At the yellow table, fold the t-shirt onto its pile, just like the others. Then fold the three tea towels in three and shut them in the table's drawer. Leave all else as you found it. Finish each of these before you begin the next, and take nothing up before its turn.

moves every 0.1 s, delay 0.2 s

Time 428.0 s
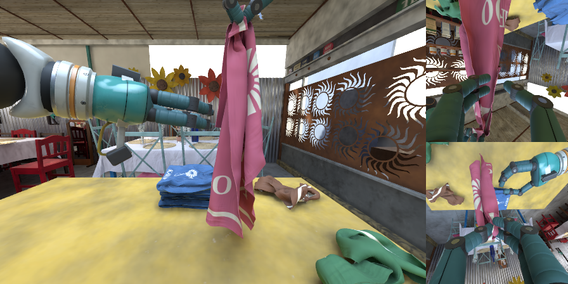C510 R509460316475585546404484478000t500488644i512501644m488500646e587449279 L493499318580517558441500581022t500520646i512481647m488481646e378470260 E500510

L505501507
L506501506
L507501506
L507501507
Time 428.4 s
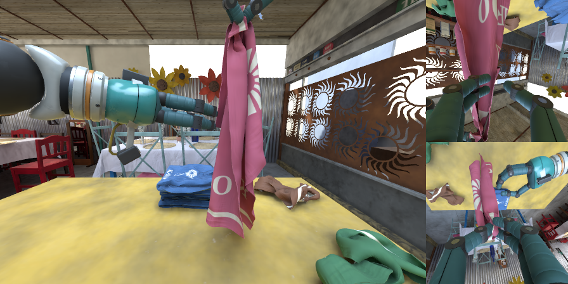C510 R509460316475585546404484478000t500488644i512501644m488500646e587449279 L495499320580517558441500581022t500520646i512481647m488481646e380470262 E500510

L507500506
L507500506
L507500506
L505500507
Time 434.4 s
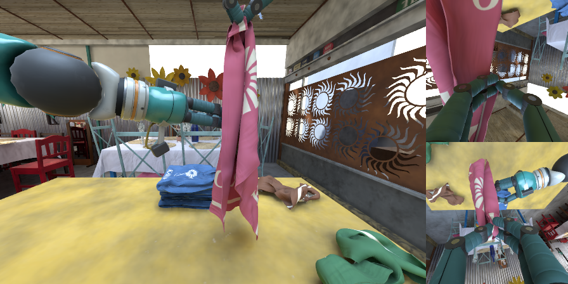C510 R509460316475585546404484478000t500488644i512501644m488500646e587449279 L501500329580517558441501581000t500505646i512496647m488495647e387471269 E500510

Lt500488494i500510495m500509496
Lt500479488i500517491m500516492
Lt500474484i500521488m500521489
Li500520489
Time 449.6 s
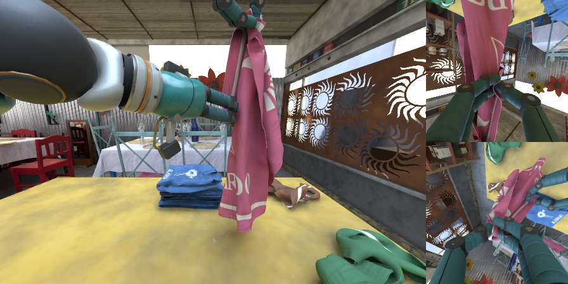C510 R514460318543574552417555491000t500488644i512500644m488500646e561416266 L505497323568517571428500569000t500504645i512498647m488495648e394506267 E500510

R500500500500499500500 L499499500500500500500e515534489
R500500500499497500500e502496496 L497498500e506516493
R500500500499495500500e504493493 L494497499500501501500e496499498
R501500499499493500500e507492492 L491495498500502503500
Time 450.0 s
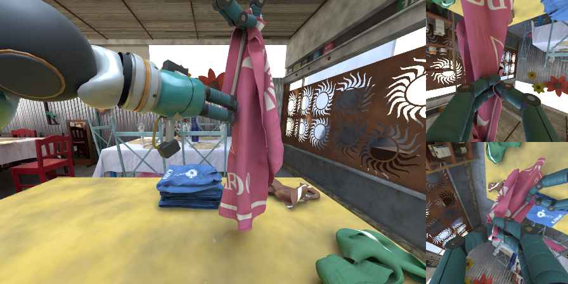C510 R514460318542574552417555489000t500488644i512500644m488500646e561416266 L504497323568518571428500569000t500504645i512498647m488495648e399519263 E500510

R501501499499491500500 L489494498500502504500
R502499499499488500500 L486490498500502505500
R503500499498485501500 L484489498500502505500
R502500499497485501500 L484489498499503506500
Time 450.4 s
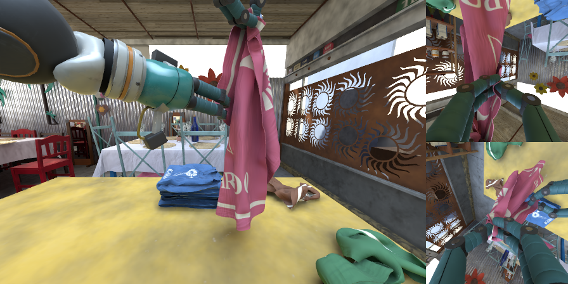C510 R515459318533575557420555474000t500488644i512501644m488500646e566414263 L498493322569522569430495571000t500504645i512498646m488495648e393512264 E500510

R502500499498485500500 L485489498499503507500
R502500499498485500500 L486488498500504508500
R502500499498485501500 L486488498500505510500
R502500500498485501500 L486487499499505511500
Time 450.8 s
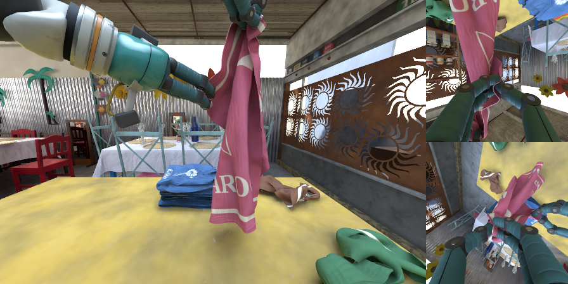C510 R515460318520577560427553457000t500488644i512501644m488500646e575415263 L493489321569529566434489574000t500504645i512498646m488495648e385499263 E500510

R502500500498485500500 L488487498499505511500
R502500500498485500500 L488486499499505511500
R502500499498485501500 L489485499499505511500
R503500499498485501500 L490484498499505512500
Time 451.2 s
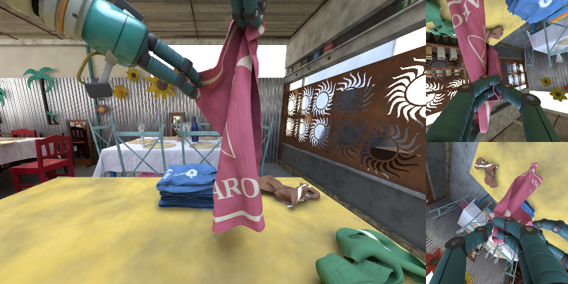C510 R515460318506579561439551440000t500488644i512501644m488500646e584418262 L487483320568541560442480579000t500504645i512498647m488495648e380484262 E500510

R503500500498485500500 L491484498499506514500
R502500500498484500500 L492483498499506514500
R502500500498485501500 L493483498499506514500
R502500500498485501500 L495482499500506514500
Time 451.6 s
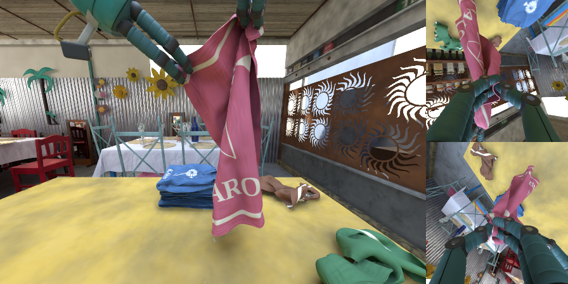C510 R516460317490582557456548424000t500488644i512501644m488500646e592422262 L482476319563557553456470584000t500503645i512498647m488495648e380471263 E500510

R502500500498486500500 L496483499500507514500
R502500501498486500500 L496483498499507514500
R501500500498487501500 L496483498499506514500
R502500500498487501500 L497483499499506514500
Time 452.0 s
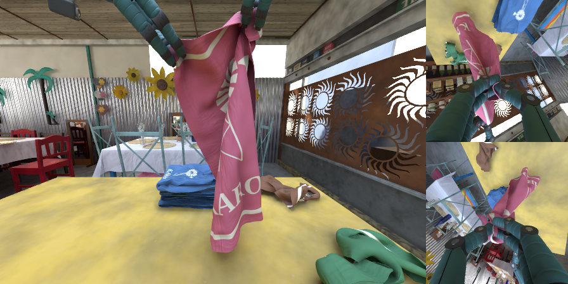C510 R516460317479583552471545415000t500488644i512501644m488500646e597426261 L480469318556568548470463588000t500503645i512498647m488495648e385462266 E500510

R502500500498488500500 L498485499499505513500
R502501500499489500500 L499487499500505512500
R501500500499491501500 L499489499500504509500
R501499501499494500500 L500492499500503507500
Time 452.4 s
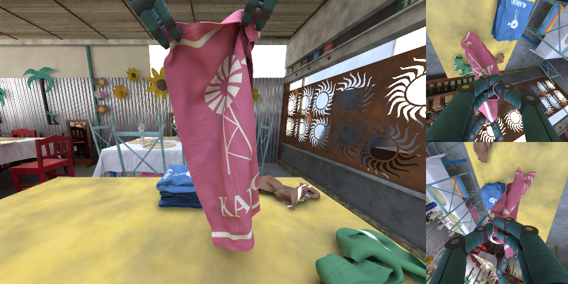C510 R517461317469584544488542410000t500488644i512501644m488500646e601430262 L479462317544579543486459590000t500503645i512499646m488495648e392454270 E500510

R500500500499496500500 L500495499500502505500
L500497500
hold
L500500500t500478486
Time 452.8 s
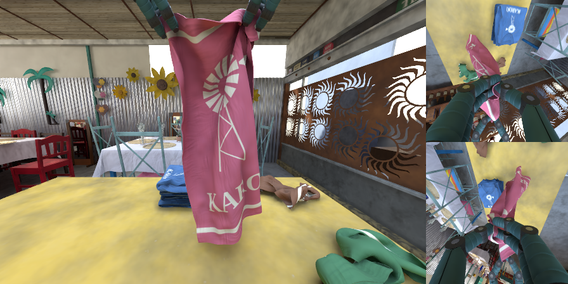C510 R517461317466585541493541409000t500488644i512501644m488500646e602431262 L479461317541581541491459591000t500502644i512499646m488495648e395451271 E500510

hold
hold
hold
hold
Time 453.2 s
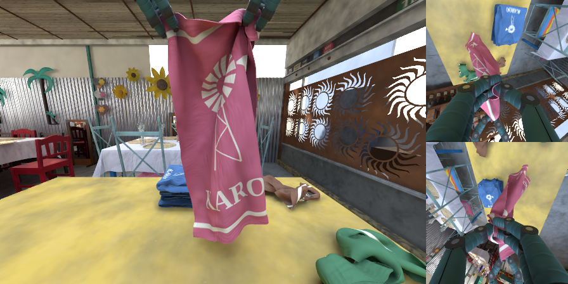C510 R517461317467585541493541409000t500488644i512501644m488500646e602431262 L479461317541581541491459591000t500502644i512500646m488495648e395451271 E500510

hold
hold
hold
hold
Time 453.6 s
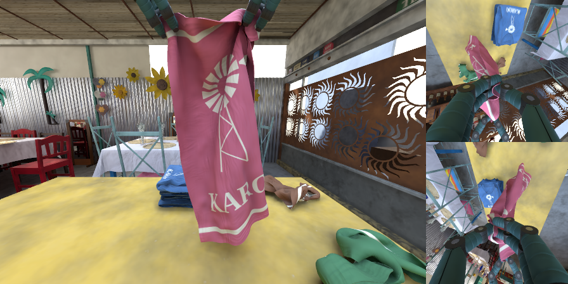C510 R517461317467585541493541409000t500488644i512501644m488500646e602431262 L479461317541581541490459591000t500502644i512500646m488495648e395451271 E500510

hold
hold
hold
hold
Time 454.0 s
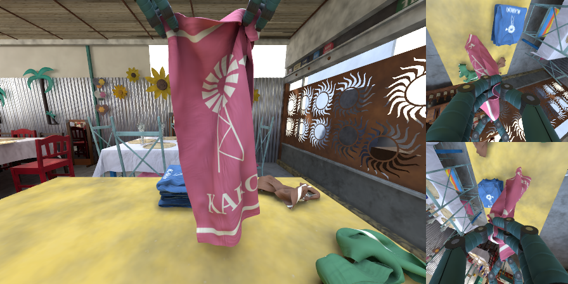C510 R517461317467585541493541409000t500488644i512501644m488500646e602431262 L479461317541581541490459591000t500502644i512500646m488495648e395451271 E500510

hold
hold
hold
hold
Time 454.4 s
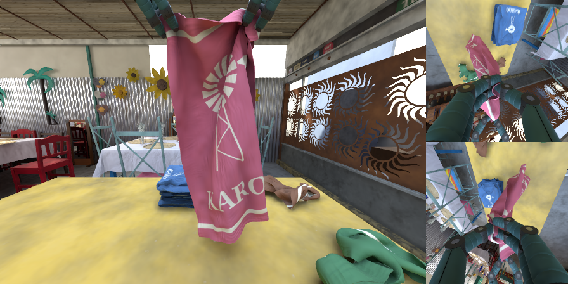C510 R517461317467585541493541409000t500488644i512501644m488500646e602431262 L479461317541581541490459591000t500502644i512500646m488495648e395451271 E500510

hold
hold
hold
hold
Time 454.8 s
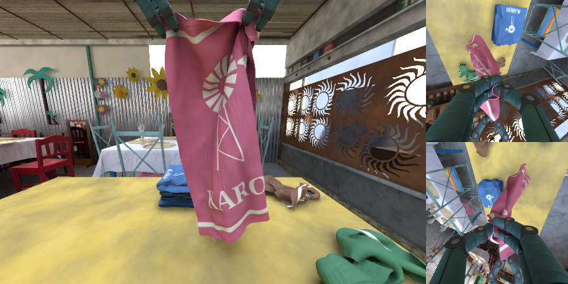C510 R517461317467585541493541409000t500488644i512501644m488500646e602431262 L479461317541581541490459591000t500502644i512500646m488495648e395451271 E500510

hold
hold
hold
hold
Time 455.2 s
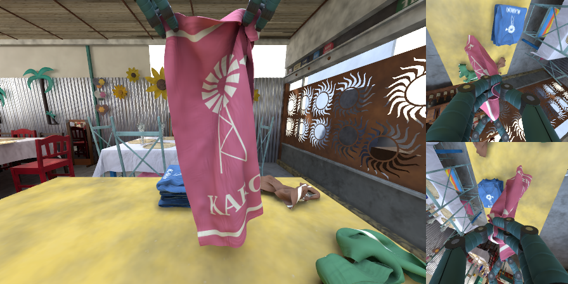C510 R517461317467585541493541409000t500488644i512501644m488500646e602431262 L479461317541581541490459591000t500502644i512500646m488495648e395451271 E500510

hold
hold
hold
hold
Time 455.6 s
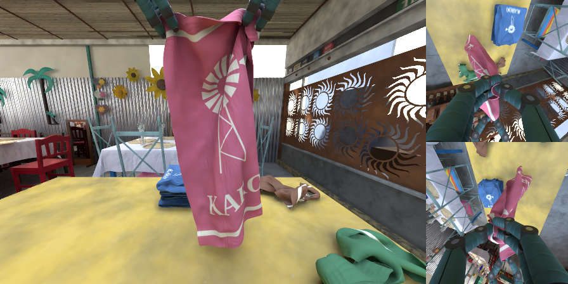C510 R517461317467585541493541409000t500488644i512501644m488500646e602431262 L479461317541581541490459591000t500502644i512500646m488495647e395451271 E500510

hold
hold
hold
hold
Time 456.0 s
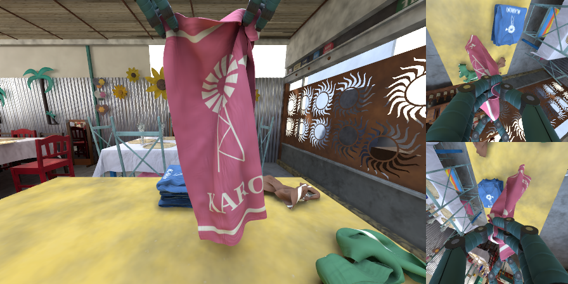C510 R517461317467585541493541409000t500488644i512501644m488500646e602431262 L479461317541581541490459591000t500502644i512501646m488495647e395451271 E500510

hold
hold
hold
hold
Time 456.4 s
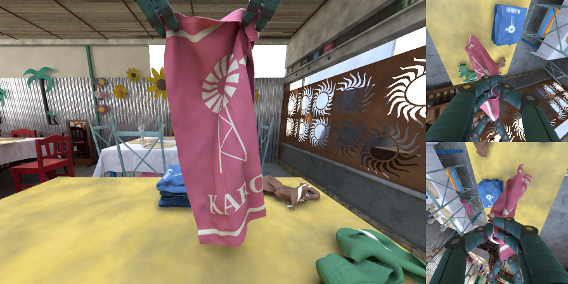C510 R517461317467585541493541409000t500488644i512501644m488500646e602431262 L479461317541581541490459591000t500502644i512501645m488495647e395451271 E500510

hold
hold
hold
hold
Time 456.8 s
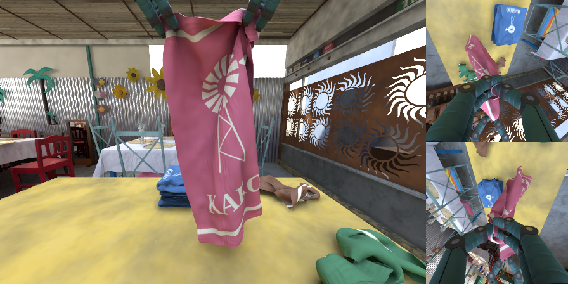C510 R517461317467585541493541409000t500488644i512501644m488500646e602431262 L479461317541581541490459591000t500502644i512501645m488495647e395451271 E500510

hold
hold
hold
hold
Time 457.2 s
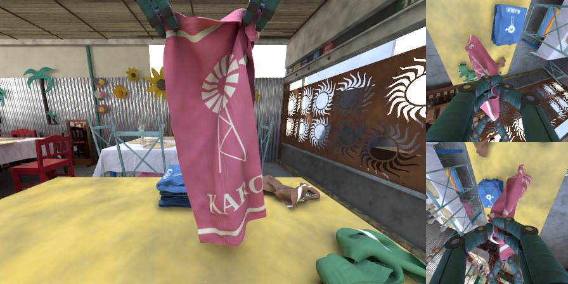C510 R517461317467585541493541409000t500488644i512501644m488500646e602431262 L479461317541581541490459591000t500502644i512501645m488495647e395451271 E500510

hold
hold
hold
hold
hold
